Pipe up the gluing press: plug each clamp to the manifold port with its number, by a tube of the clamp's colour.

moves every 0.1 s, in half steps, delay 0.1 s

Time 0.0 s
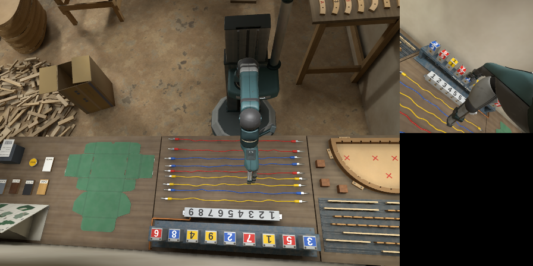C567 R521750313500600500494500400096t515488623i521606624m504606625e524737421

hold
R500496500
R500488500e500490500
R500478500e500476502
R500468500e500462502
R500458500e500458500
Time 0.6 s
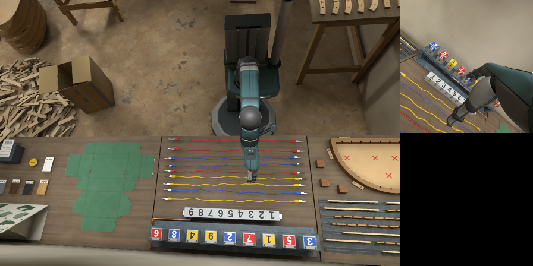C567 R521746313500600500494500400096t515488623i521606624m504606625e524734421

R500450500e500458496
R500444500e500462490
R500448500e500460494
R500454500e500456500
R500456500e500454502
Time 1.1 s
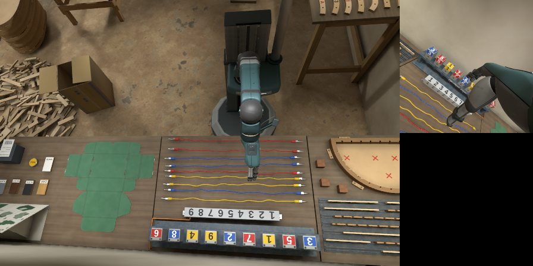C567 R521733313500600500494500400096t515488623i521606624m504606625e524723420

R500456500e500454500
R500456500e500456500
R500458500e500456500
R500456500e500456500
R500454500e500456500
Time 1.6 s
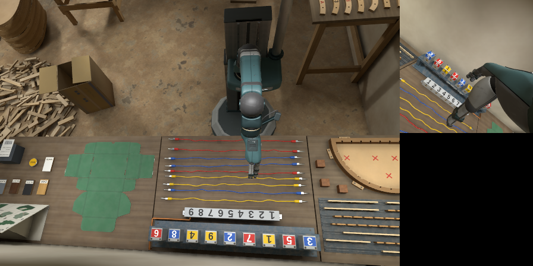C567 R521721313500600500494500400096t515488623i521606624m504606625e524712420

R500454500e500456500
R500454500e500456500
R500456500e500454502
R498456500e500454502
R498456500e500454502
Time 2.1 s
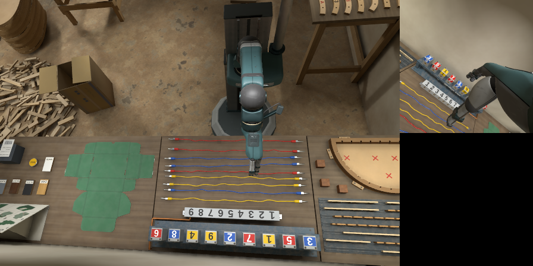C567 R521710313500600500494500400096t515488623i521606624m504606625e524700420

R500456500e500454500
R500456500e500454502
R500458500e500454502
R500464500e500452508
R500474500e500456510
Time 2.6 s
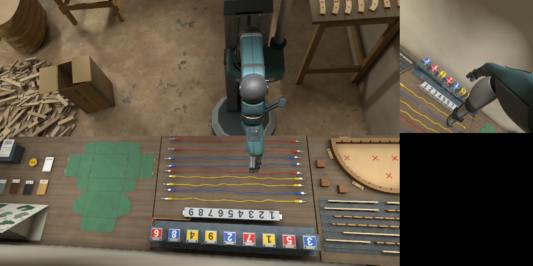C567 R521699313500600500494500400096t515488623i521606624m504606625e524688420

R500484500e500474506
hold
hold
R500500500
hold
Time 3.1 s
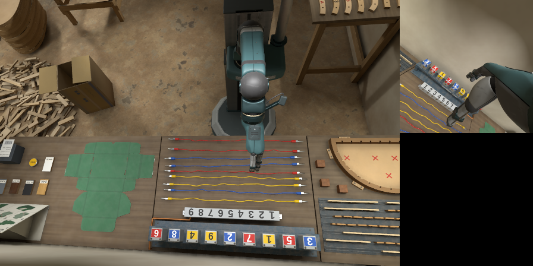C567 R521697313500600500494500400096t515488623i521606624m504606625e524685421

hold
B500500497
B500500486
B500500470
R496498500 B501500454
B501500442
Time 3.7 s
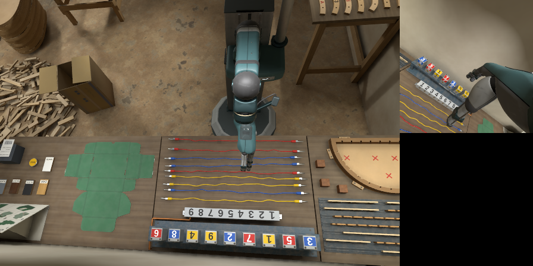C567 R509697313500600500487500401096t515488623i521606624m504606625e520685421

R498500500 B501500433
R498500500 B501500427
B501500424
R498500500 B501500424
B501500429
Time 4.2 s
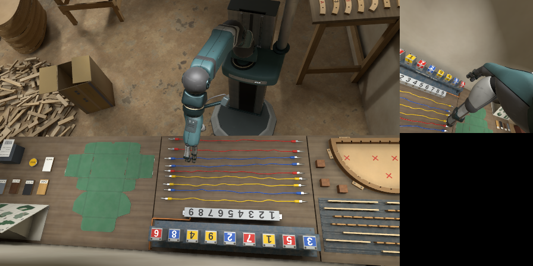C567 R466697323500600500462500408096t515488623i521606624m504606625e504685425

B501500437
B501500448
R502500500 B500500461
B500500477
R502498500 B503500492
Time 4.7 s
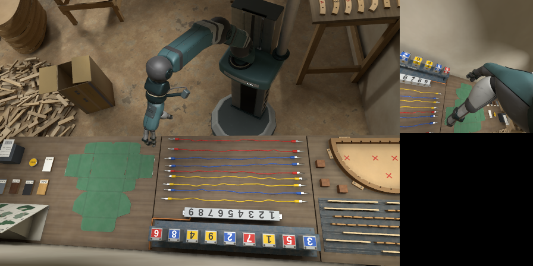C567 R440697336500600500447500415096t515488623i521606624m504606625e495685430

R504498500 B513500500
B528500501
R496504494 B543500500
B554500500
B558500500
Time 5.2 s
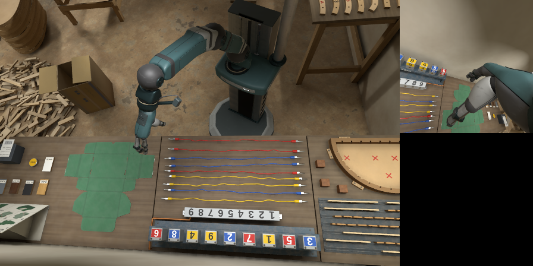C567 R432697323500600500447500415096t515488623i521606624m504606625e486685416

B556500500
B547500499
B533500499
B516500500
B505500506
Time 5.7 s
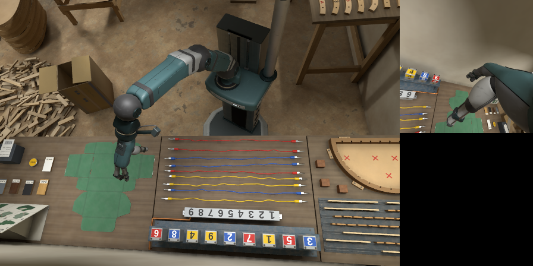C567 R420698304500600500447500415096t515488623i521606624m504606625e475685399

B502500518
R502498500 B506500534
R500502494 B509500549
B511501561
R504500500 B513501570
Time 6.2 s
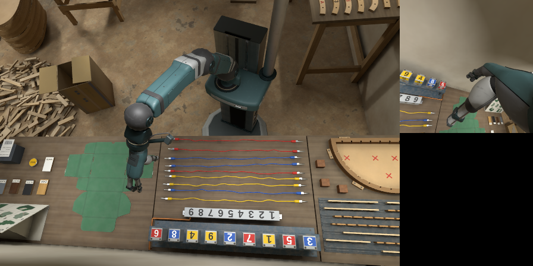C567 R438697292500600500458500409096t515488623i521606624m504606625e481685392

B514501575
B514501577
B514501576
B513501571
B511501563
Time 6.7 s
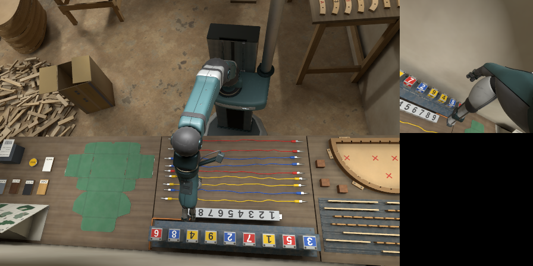C567 R481697273500600500484500401096t515488623i521606624m504606625e495685380

B509501552
R498498502 B507500539
B505500524
R498500500
R496500500
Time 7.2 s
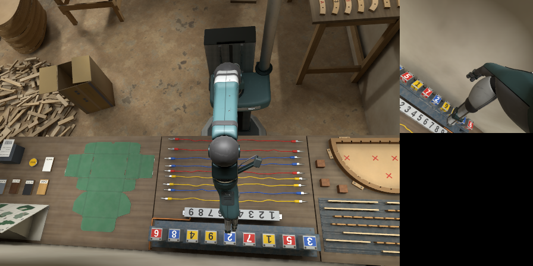C567 R501697268500600500496500400096t515488623i521606624m504606625e502685376

hold
hold
R502500500
hold
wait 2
Rm500497500
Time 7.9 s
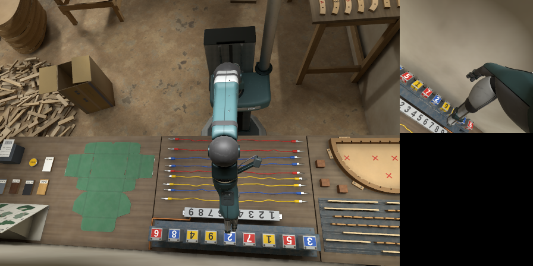C567 R501697268500600500496500400096t515488623i521606624m504606625e502685376

Ri498500500m500480498
Ri496500500m500453483
Ri495500500m502444459
Rm502461454
Ri498500500m502484467
hold
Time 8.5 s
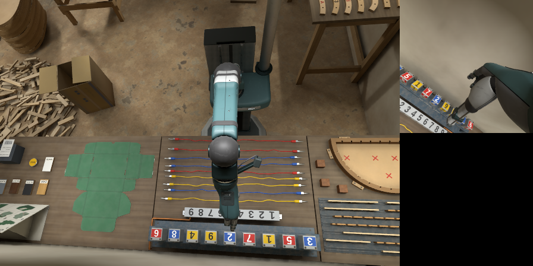C567 R501697268500600500496500400072t515488623i516604624m506545582e502685376

hold
R484502520498500502500t500502501i499498501
R466502542498498506500t500512501i499489501
R448500566496498510500i500488501
R438502578496498512500t500512501i500488500
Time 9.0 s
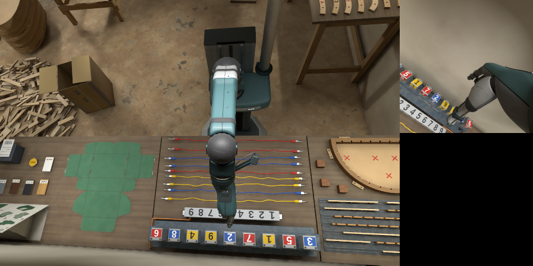C567 R496698273497600499497499400062t515493624i515597626m506543575e501679387

R430508584496500512500t500507499i500489500
R426510588496502514500t500506499i500487500
R422518584496502514500t500509499i500487500
R422530578496502516500t500511500i500488500
R422550566498502516500t500511500i500488500
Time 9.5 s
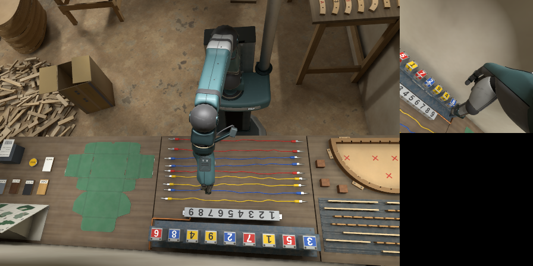C567 R478701294486599494496494400037t515508624i515578625m506543575e501671412

R422564554498502516500t500511500i500493500
R428580538498502516500t500509500i500495500
R434592522500500514500t500510500i500497500
R442600506500500512500t500503499i500493499m500500499
R448604494500500512500t501520495i503476493m500500497
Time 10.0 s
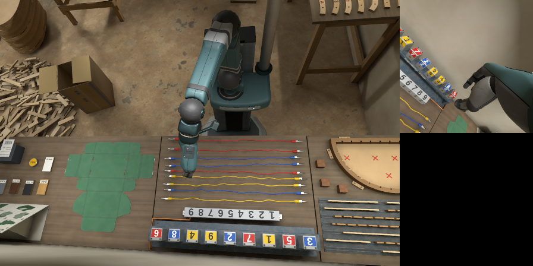C567 R461720304473596493496491400017t515523625i515568625m506543575e502670420

R454606490500498510500t500505499i500495499m500501500
R456606488500498510500t502520494i503485494m500500498
R456606486500498510500t499493502i498513503m500500501
R458606486500498510500i498512503m500500501
R458606486500498510500
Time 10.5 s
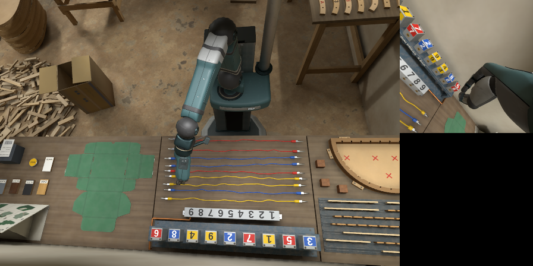C567 R449747301465593492498491400001t516535622i517558623m506543573e497672409

R460606486500498510500
R460606486500498510500
R458608486500498510500
R458606486500498510500
R460606486500496512500
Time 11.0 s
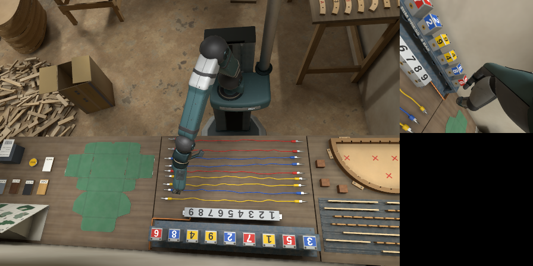C567 R438774297457590492501491400013t515527624i515566625m506544574e488678393

R460606486500496512500
R460606486500498510500
R458606488500498510500
R458606490500498510500
R460606494500500508500
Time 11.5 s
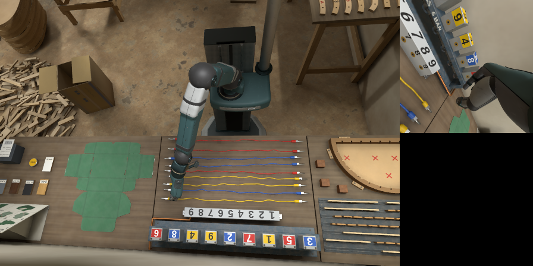C567 R427801294449586491504492400013t515526624i515567625m506544574e476691375

R460604496500500508500
R464594500500500508500
R468584504500502506500
R474570506500502504500
R478558508
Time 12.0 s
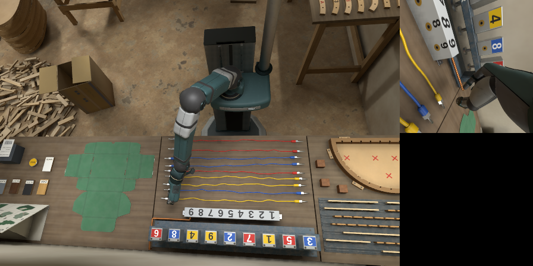C567 R418826293444583492504493400013t515526624i515567625m506544574e466708364

R482542506500502502500
R486528504
R494516502
hold
hold
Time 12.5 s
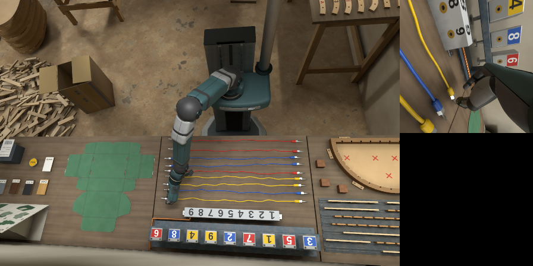C567 R414834294443582493503493400013t515526624i515567625m506544574e463713362

hold
hold
R502508500500498504500
R502516502500494508500
R504526502500494508500
R504532502500496506500
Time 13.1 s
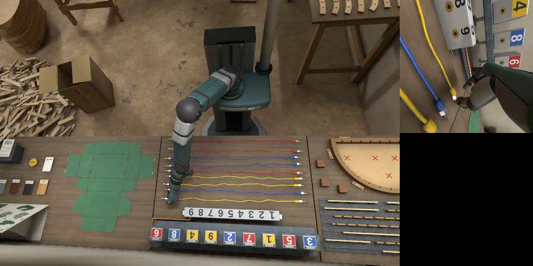C567 R415837295440580491506493400013t515526624i515567625m506544574e462716361

R502530500500498504500
R500526500
R500520500
R502518500
hold
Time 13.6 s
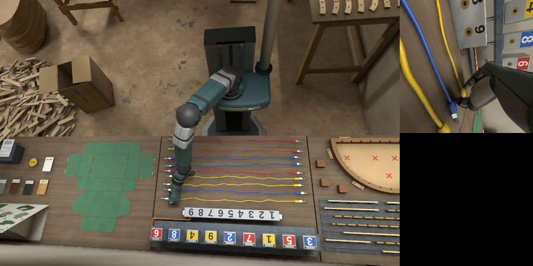C567 R415843295439579490507493401013t513527624i515567625m506544574e461721358

R500508500500500500500t503500501
hold
Rt505499501
Rt504504501i500496500
R502514498t503504500
R502520498t503505500i500495500
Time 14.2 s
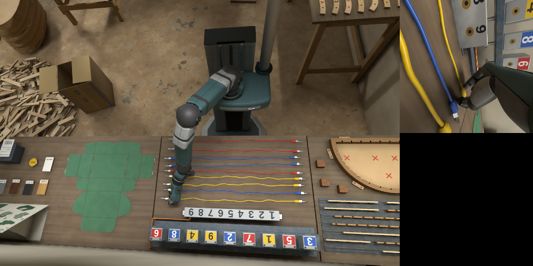C567 R415843295439578490507493401010t512529624i515565625m506544574e461721358

R502520496t504505500i501495500
hold
Rt505506500i501494500
Rt505507500i501494500
Rt504507500i501494500
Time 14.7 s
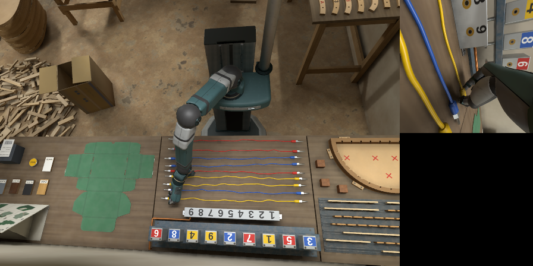C567 R415843294438578489508492401005t511532625i515561626m506544574e461722358

R500518502504500498500t504506498i501494498
R502504502508496502500t505513496i502487495m500500498
R504484502512492504500t506520492i504480491m500500497
R510456504516486510500t504520492i504477490m500500497
R514434506518482514500t503518494i503482493m500500497
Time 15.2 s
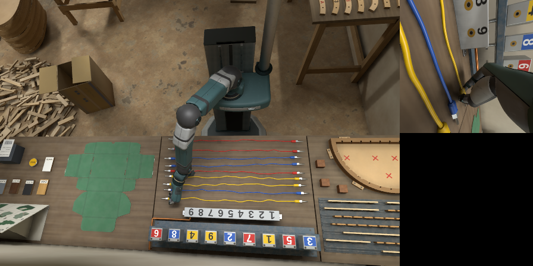C567 R415841294437577490512497401001t514535624i517558625m506544572e463717360

R518438510522478516500t502512496i500490496m500500497
R518452514524474518500t502509497i499492497m500500497
R520464518524474518500m500500497
R522472520522474518500t502510497m500500497
R524482520522472518500m500500497
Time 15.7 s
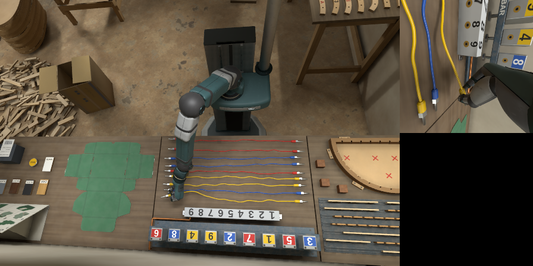C567 R420828298428568490531519407002t513534624i516558625m506544568e468705365

R524488522522472518500
R522488522522472518500m500500497
R524488524522472516500
R524490524522470516500
R524490522522470516500m500501499
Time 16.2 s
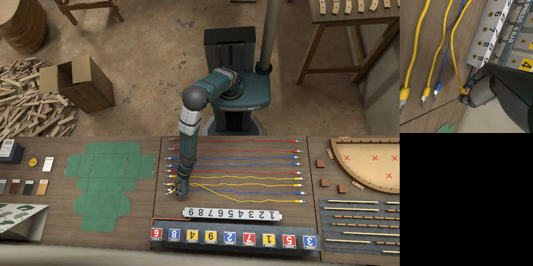C567 R426824303421559483548542423002t513534624i516558625m507544564e472699368

R524492520520470516500
R524492518520470516500
R526494516520470516500
R528498514520468514500
R530500510518468514500
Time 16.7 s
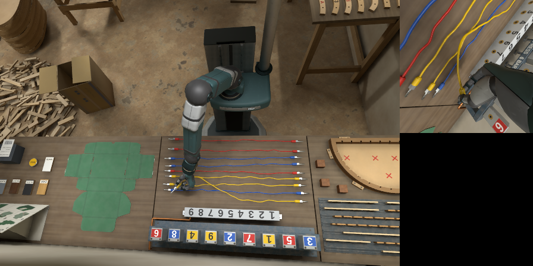C567 R432822308419551470559561447003t513534624i516558625m507545563e476695370

R532504508518468514500
R534506504516466514500
R536512498516466512500t500511497
R538518492516466512500
R540524484514466512500
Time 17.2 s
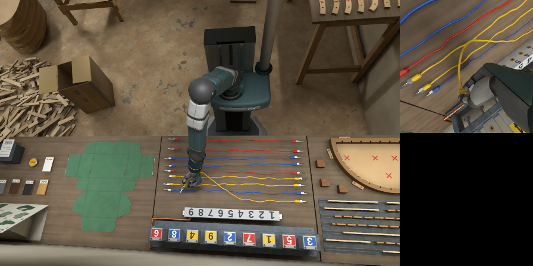C567 R441823308425547454562575476002t513534624i516558625m507545563e479695369

R538534478512468510500
R532540472510474508500
R520544468506482504500
R510542468504490502500
R504534474502494500500
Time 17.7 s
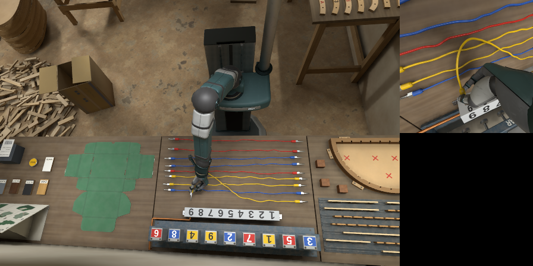C567 R449833301433546442559581496002t512534624i516558625m507545563e480703361

R502524482
R502512492
R502504498
hold
hold
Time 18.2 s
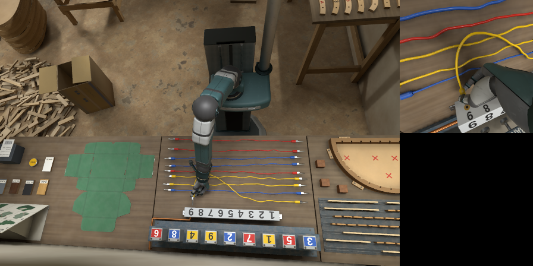C567 R449837298434547441559581498002t512534624i516558625m507545563e480706358

hold
R500504496t502513496i502489497
R500510492i502488496
R500512492t502514496
R500510494500498500500
R500506492
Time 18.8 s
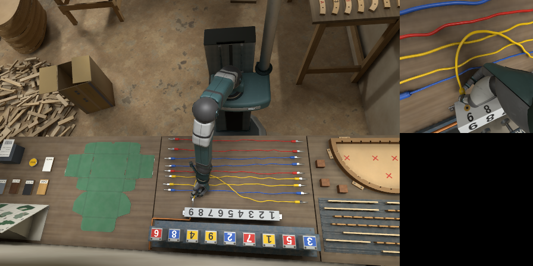C567 R449839296434547441559581498002t512535624i517558625m507545563e480708357

R500502490
R500500490
R500500492
R500496494
R498494496
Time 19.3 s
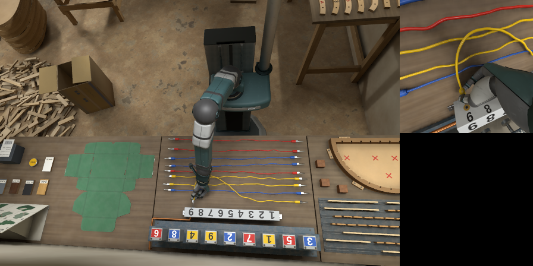C567 R449839294434547441559581498002t512535624i517558625m507545563e480709356

R498492494
R498494492t503517494i502486495
R498492490t503519493i502483494
R498492488t503522491i502481492
R498494486498498502500t504524490i503478490
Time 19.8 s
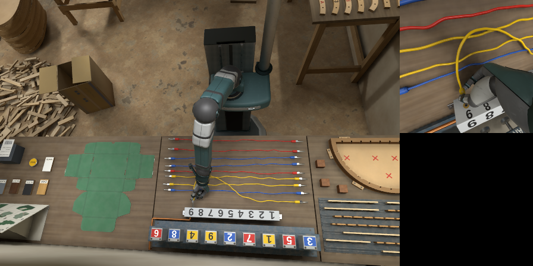C567 R449837294434547441559581499001t512535624i516558625m507545563e480708357

R496496482t505527489i505475489
R496496478t505529487i505475488
R496496474498500500500
R496498472t506528488i505475488
R496502478
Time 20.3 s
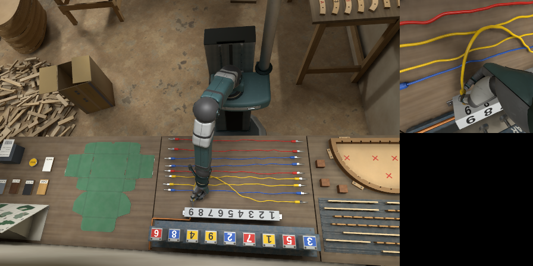C567 R449837291435547440559581499001t510535624i516556625m507545563e480709356

R496500484
R500498490
R502500494t508522492i503481492
Rt506515496i502488496m500500499
Rt505514496i502488496
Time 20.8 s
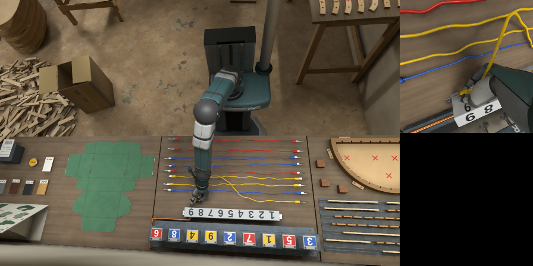C567 R448837288435546440559581498002t513534624i516557625m507545563e480709356

R500500498
hold
hold
hold
R500492516500502500500
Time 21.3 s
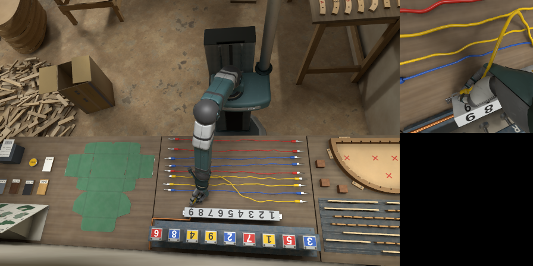C567 R448837288435546440559581498002t514534624i516558625m507545562e480710356

R498486532498506498500
R494482534494514494500
R488486524490524490500
R480488510488530488500t503516495i502485494m500500501
R476490506486532486500t503514496i502486495
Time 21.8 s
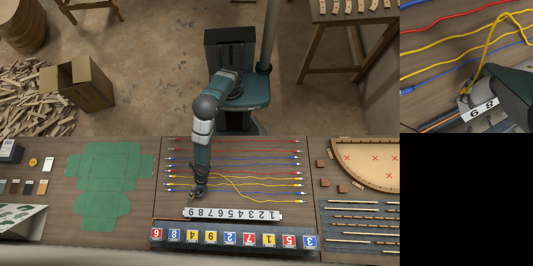C567 R446833295429547448562577484002t514534624i516558625m507545562e480705359

R476490502484532486500
R478490502484532486500
R478490502484532484500
R478490502484532484500
R478490502484532484500
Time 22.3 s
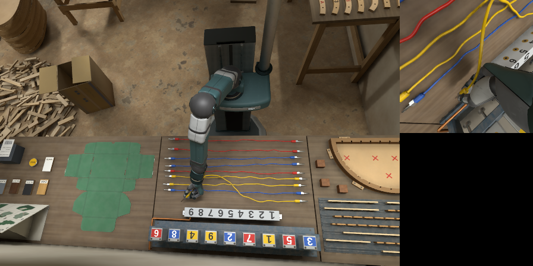C567 R440831296423551462563564456002t514534625i516558625m507545563e477704361

R476490502484530484500
R476490502482530484500
R476492502482530484500
R476494500482530484500
R474494500482530484500
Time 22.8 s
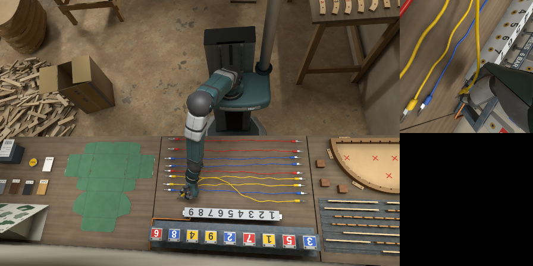C567 R434829297422557476556546431002t514534625i516558625m507545563e475704362

R474494500482530482500
R474496498482530482500
R472498498482530484500
R472500498480528484500
R472502498480528484500
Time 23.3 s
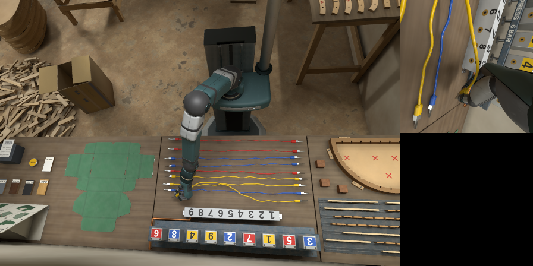C567 R427829297426566486540526412002t514534625i516558626m507545563e471705363

R472504496480528482500
R470504494480528482500
R470504496480528482500
R472504496480526484500
R474506496482524486500
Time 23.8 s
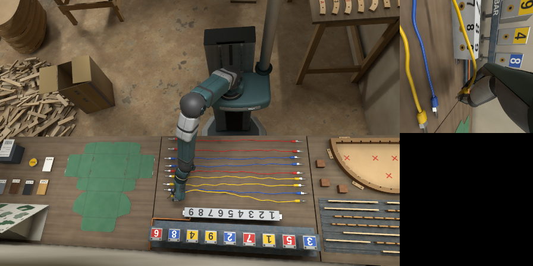C567 R420830296435575490519504402002t514534625i516558626m507545563e467708363

R478506496484520488500
R482508498486516490500
R488516500490510492500
R494524500494506496500
R504524500
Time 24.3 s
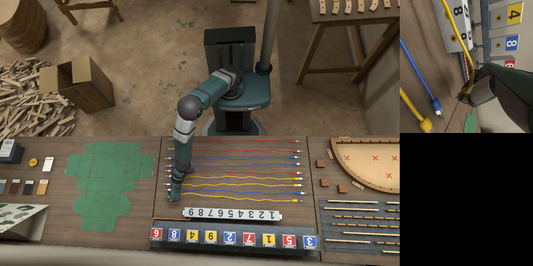C567 R416834295440579490507493401002t514534625i516558626m507545563e464713362

R514520502500498500500
R518516502
R518518502500498500500
R516522502500498500500
R516522502
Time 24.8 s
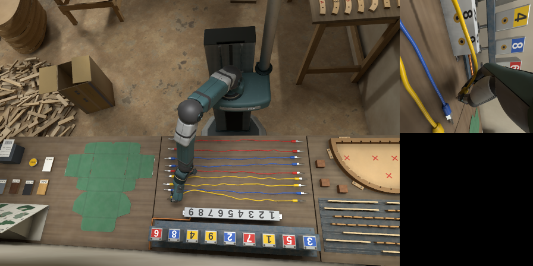C567 R420839295440579489508492401002t514534625i516558626m507545563e464716360

R514522500502498500500
R510522500t501514495
R506516500
R502508500500500500500
hold
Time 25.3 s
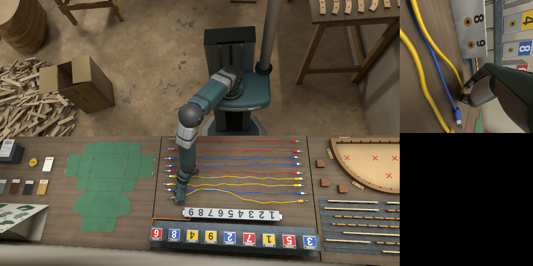C567 R422843296441580488510493401001t513535624i516558626m507545563e464719358

Rt503515495i502485494
Rt504518494i503482493
Rt504521493i504479492
Rt505524491i505477490
Rt505526490i504474488
Rt504519493i502480491
